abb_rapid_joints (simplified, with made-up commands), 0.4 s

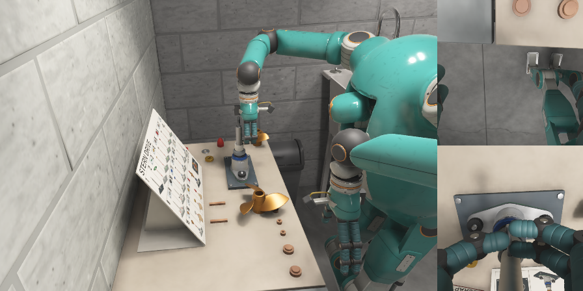R joints 89 61 -75 116 89 -83 -17, 410 -154 923, 1 1 -100, -2 100 1, 0, tips 0 -9 129, 12 7 130, -12 6 130. L joints 54 97 -52 143 -94 75 -27, 276 307 907, 0 0 -100, 0 -100 0, 126, tips 0 75 145, 12 -74 147, -12 -74 147. Torso joints 471. Base. Camera 535 842 1453, -2 -88 -47, -100 5 -5
T_ROB_R: MoveAbsJ [88.5,61.3,-75.4,116.2,89.1,-82.6,-16.8], v10, fine, tool0;
T_ROB_R: g_MoveTo 0.0;
T_ROB_R: Set_thumb [0.0,-9.4,129.0];
T_ROB_R: Set_index [11.5,6.9,130.0];
T_ROB_R: Set_middle [-11.5,6.4,130.4];
T_ROB_L: MoveAbsJ [53.6,97.2,-52.3,142.9,-93.6,75.2,-27.5], v10, fine, tool0;
T_ROB_L: g_MoveTo 126.1;
T_ROB_L: Set_thumb [0.0,75.1,145.4];
T_ROB_L: Set_index [11.5,-74.0,146.6];
T_ROB_L: Set_middle [-11.5,-74.0,146.6];
Set_torso [471.4];
Set_base [0.0,0.0,0.0];

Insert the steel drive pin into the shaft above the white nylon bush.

T_ROB_R: g_MoveTo 3.0;
T_ROB_R: Set_thumb [0.0,-12.0,129.1];
T_ROB_R: Set_index [11.5,9.4,130.1];
T_ROB_R: Set_middle [-11.5,8.9,130.5];
Set_base [-0.1,0.2,0.0];
